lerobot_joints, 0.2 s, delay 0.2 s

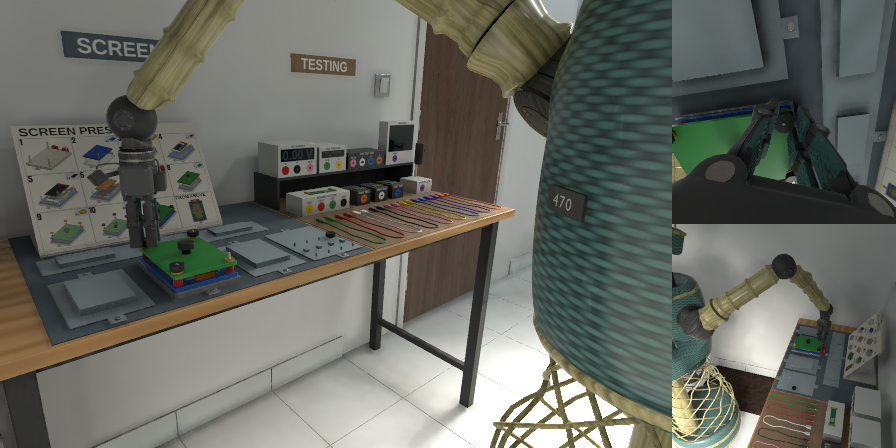R joints 131 23 -2 92 -21 -39 -12, 781 -450 63, 0 0 -100, 17 -99 0, 22. Torso joints 621. Base. Camera 487 412 349, -10 -95 -29, -99 10 3
{"j1.pos": 131.0, "j2.pos": 22.7, "j3.pos": -2.3, "j4.pos": 91.7, "j5.pos": -20.8, "j6.pos": -38.5, "j7.pos": -12.4, "grip.pos": 19, "t1.pos": 621.0, "forward.pos": 0.0, "left.pos": 0.0, "turn_left.pos": 0.0}

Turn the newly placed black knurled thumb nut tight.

{"j1.pos": 131.1, "j2.pos": 22.7, "j3.pos": -2.3, "j4.pos": 91.8, "j5.pos": -20.9, "j6.pos": -38.5, "j7.pos": -12.5, "grip.pos": 33, "t1.pos": 621.0, "forward.pos": 0.0, "left.pos": 0.0, "turn_left.pos": 0.0}
